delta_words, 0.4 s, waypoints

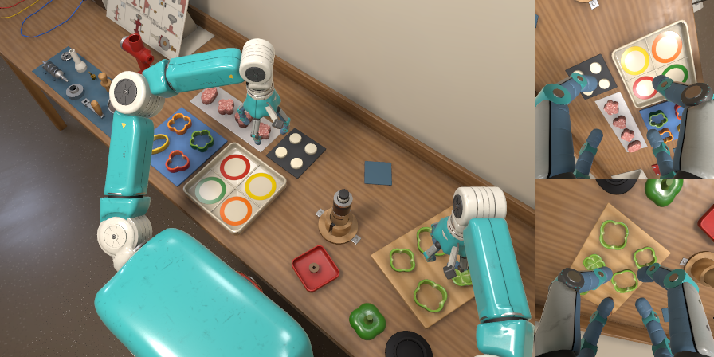R 318 921 350, 0 100 0, -36 0 93, 40, tips 0 -27 124, 27 0 123, 0 26 124, -27 0 124. L -62 875 669, 0 100 0, -35 0 -94, 80, tips 0 46 123, 46 0 123, 0 -47 123, -47 0 123. Base. Camera 1166, -5 86 51, 100 6 0

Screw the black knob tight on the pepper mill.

done
